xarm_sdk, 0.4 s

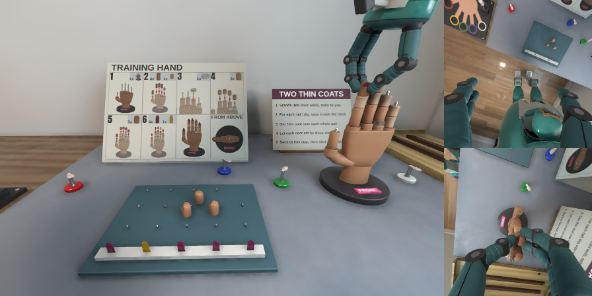R 443 -406 227, 9 1 -100, 100 -1 9, 4, tips 0 -10 144, 12 11 146, -12 11 146. L 353 112 406, 0 0 -100, 0 -100 0, 126, tips 0 75 145, 12 -74 147, -12 -74 147. Base. Head -20 24. Camera 194 -32 262, 86 -31 -41, -34 -94 0
right.set_servo_cartesian([443.5, -405.6, 226.6, 174.9, -0.5, 89.7])
right.set_gripper_position(30)
right.move_thumb(0.0, -10.3, 143.9)
right.move_index(11.5, 11.2, 146.1)
right.move_middle(-11.5, 11.2, 145.9)
left.set_servo_cartesian([353.4, 112.2, 406.0, -179.9, -0.2, 0.0])
left.set_gripper_position(850)
left.move_thumb(0.0, 75.1, 145.4)
left.move_index(11.5, -74.0, 146.6)
left.move_middle(-11.5, -74.1, 146.5)
base.move(0.0, 0.0, 0.0)
head.move(-19.9, 23.9)

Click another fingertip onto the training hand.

right.set_servo_cartesian([443.9, -404.6, 224.4, 174.8, -0.6, 89.7])
right.set_gripper_position(54)
right.move_thumb(0.0, -12.9, 144.0)
right.move_index(11.5, 13.5, 146.2)
right.move_middle(-11.5, 13.4, 146.0)
left.set_servo_cartesian([353.4, 112.7, 405.3, -180.0, -0.1, 0.0])
head.move(-20.0, 23.9)
